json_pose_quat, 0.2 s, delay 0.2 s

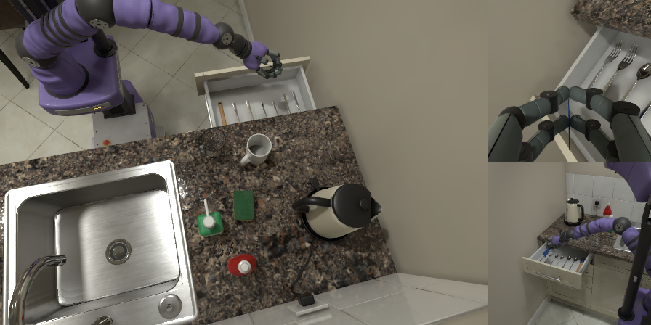R 225 772 210, 15 77 -62, 60 -57 -56, 0, tips 19 -6 146, 18 7 146, -18 7 147, -18 -8 146. Camera 795 459 1060, -27 13 -95, 22 97 7
{"arm": {"position": [0.225, 0.772, 0.210], "rotation": [0.384, -0.864, -0.257, -0.200], "gripper": 0.000, "thumb": [0.019, -0.006, 0.146], "index": [0.018, 0.007, 0.146], "middle": [-0.018, 0.007, 0.147], "ring": [-0.018, -0.008, 0.146]}}

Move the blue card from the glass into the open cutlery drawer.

{"arm": {"position": [0.220, 0.778, 0.132], "rotation": [0.388, -0.865, -0.248, -0.199], "thumb": [0.019, -0.004, 0.145], "index": [0.018, 0.003, 0.144], "middle": [-0.018, 0.002, 0.145], "ring": [-0.018, -0.003, 0.144]}}
